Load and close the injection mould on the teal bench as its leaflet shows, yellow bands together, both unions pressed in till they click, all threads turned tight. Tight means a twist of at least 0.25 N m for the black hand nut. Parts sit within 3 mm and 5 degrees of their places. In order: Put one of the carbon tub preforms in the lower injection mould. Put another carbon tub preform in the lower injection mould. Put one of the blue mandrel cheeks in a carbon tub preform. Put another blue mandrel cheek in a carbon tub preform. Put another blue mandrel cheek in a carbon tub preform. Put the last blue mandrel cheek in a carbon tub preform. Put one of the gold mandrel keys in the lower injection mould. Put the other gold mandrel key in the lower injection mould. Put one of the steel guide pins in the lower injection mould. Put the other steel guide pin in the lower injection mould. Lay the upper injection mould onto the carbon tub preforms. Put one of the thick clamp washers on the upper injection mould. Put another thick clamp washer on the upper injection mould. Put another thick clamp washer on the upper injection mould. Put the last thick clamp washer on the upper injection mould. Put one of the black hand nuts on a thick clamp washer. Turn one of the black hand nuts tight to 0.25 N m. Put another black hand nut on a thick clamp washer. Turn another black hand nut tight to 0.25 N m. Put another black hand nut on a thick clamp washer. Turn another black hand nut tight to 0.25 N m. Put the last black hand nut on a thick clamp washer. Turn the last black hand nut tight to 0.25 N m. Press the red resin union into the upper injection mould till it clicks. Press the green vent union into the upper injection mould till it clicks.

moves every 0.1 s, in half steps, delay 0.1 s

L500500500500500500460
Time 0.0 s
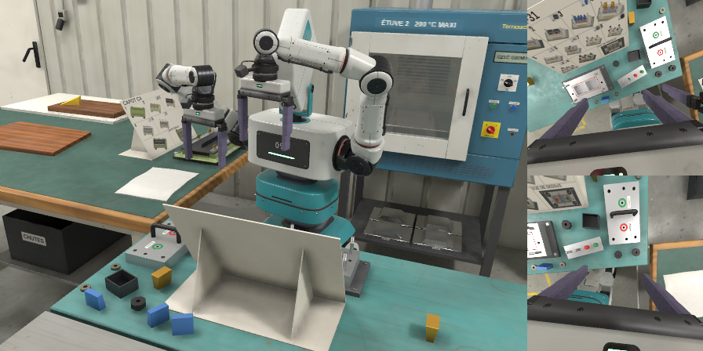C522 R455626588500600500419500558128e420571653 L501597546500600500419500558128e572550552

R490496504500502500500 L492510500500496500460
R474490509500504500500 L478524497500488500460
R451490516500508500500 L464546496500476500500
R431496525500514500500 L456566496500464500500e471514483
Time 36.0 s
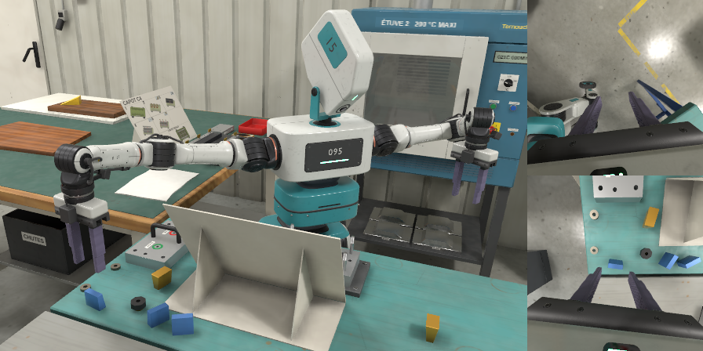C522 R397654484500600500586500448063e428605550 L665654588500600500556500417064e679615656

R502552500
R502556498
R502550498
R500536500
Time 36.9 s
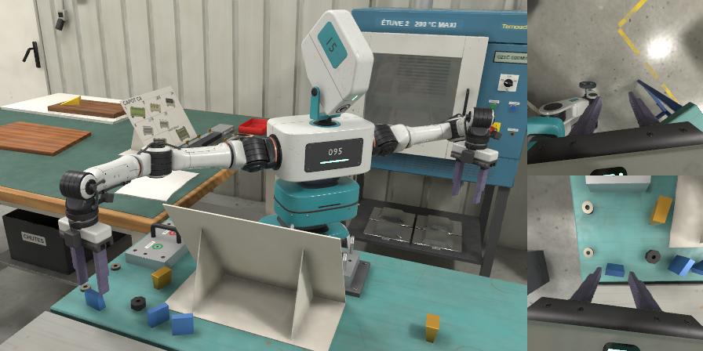C522 R398669484500600500586500448063e425612553 L665654588500600500556500417064e679615656

R500526500
R500528500
R500520500
R500510500
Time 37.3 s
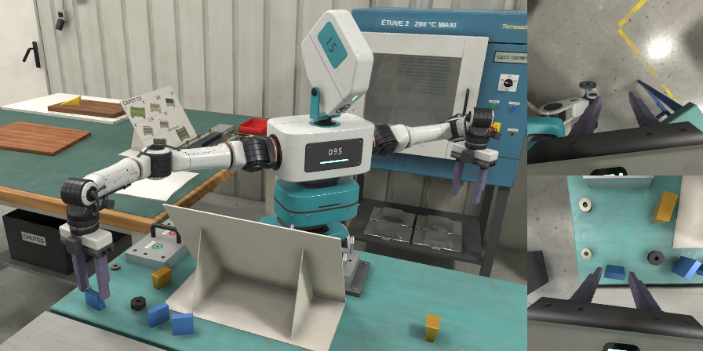C522 R398674484500600500586500448063e425613554 L665654588500600500556500417064e679615656

hold
hold
hold
R500500500500500502473
hold
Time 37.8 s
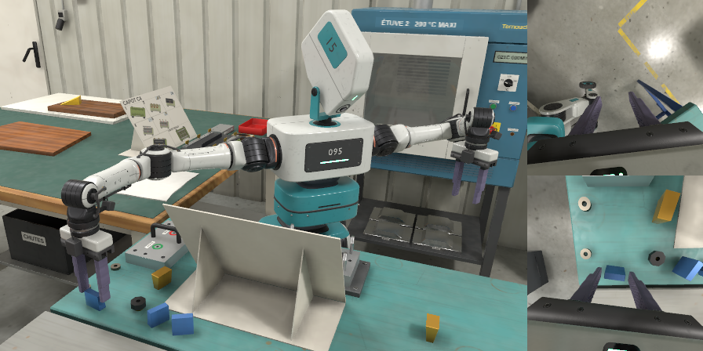C522 R398675484500600500586500448063e424614554 L665654588500600500556500417064e679615656

hold
hold
hold
hold
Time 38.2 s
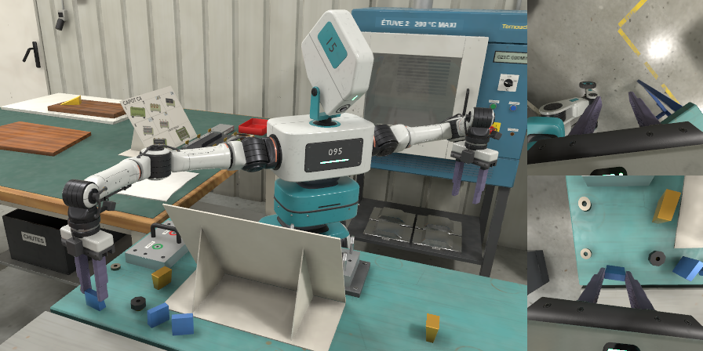C522 R398674484499600500586500448047e424614554 L665654588500600500556500417064e679615656

hold
Re498508500
hold
R500500500
Re500508498
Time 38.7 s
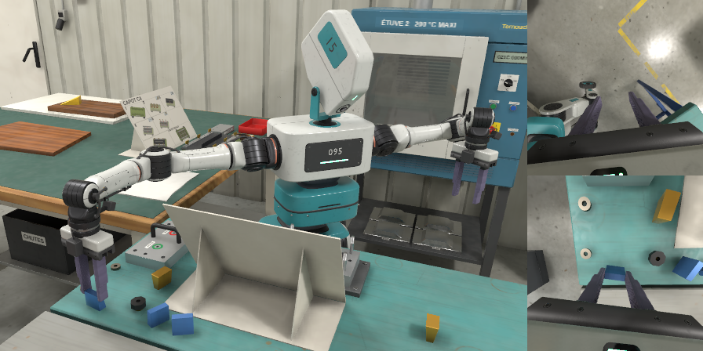C522 R398674484499600500586500448047e424615554 L665654588500600500556500417064e679615656

hold
Re500512498 Le502502500
hold
hold
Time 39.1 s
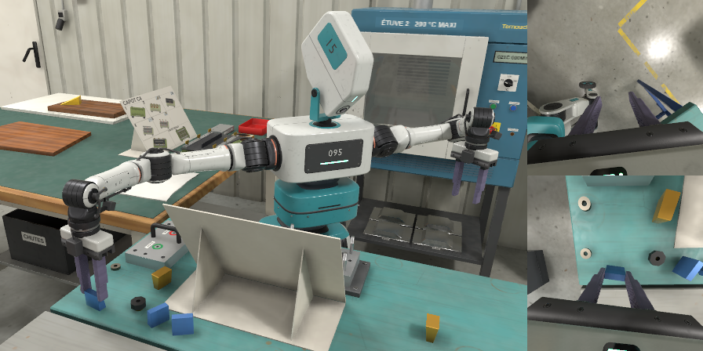C522 R398674484499600500586500448047e424616554 L665654588500600500556500417064e679615656

hold
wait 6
R500496500
R500482500500498500500
R502464502500496500500
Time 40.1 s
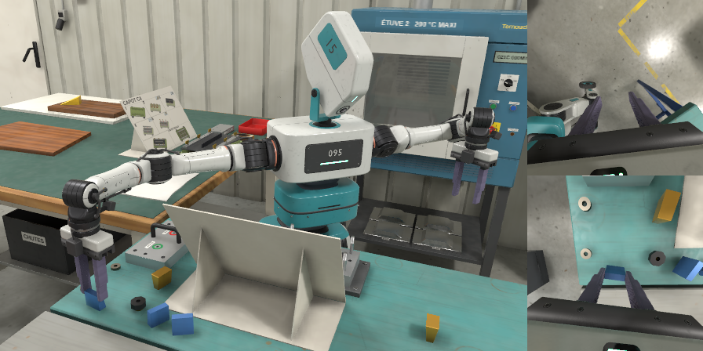C522 R398674484499600500586500448047e424617554 L665654588500600500556500417064e679615656

R508442508500492500500e498496502
R515428517498488500500
R530426538500484500500e483504529
R547432554500480500500
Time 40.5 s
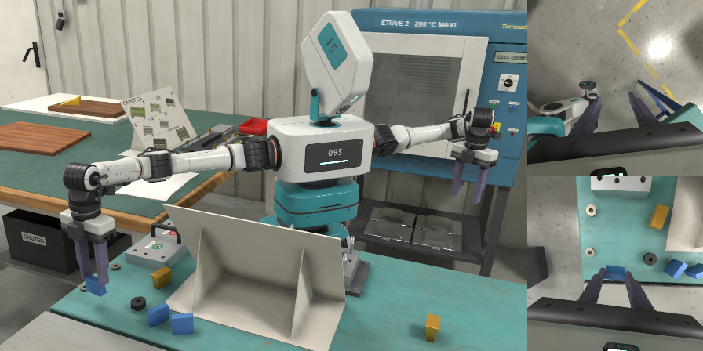C522 R399663486499600499589500453047e424616555 L665654588500600500556500417064e679615656

R561450569500478500500e473516561
R568472579500476500500
R572488586502472498500e471450607 Le500500502
R579496594502470498500e478420621
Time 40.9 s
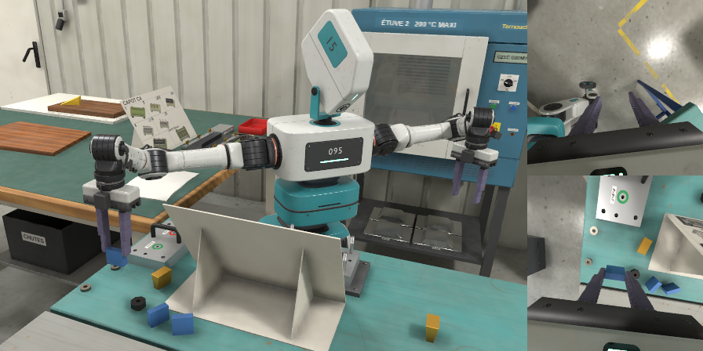C522 R411652499498600497595501468047e418619568 L665654588500600500556500417064e679614656

R597492607500462500500e485408635
R612482620500456504500e496410632
R613484614500456502500e503444608
R592500591502464498500
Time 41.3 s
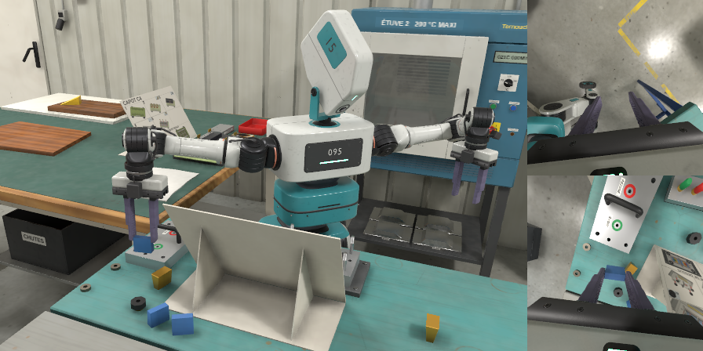C522 R426652517497600496599503489047e415606590 L664654588500600500556500417064e679615655

R583504572502466496500
R589504566502466498500
R597500561500466500500
R604500551500464500500
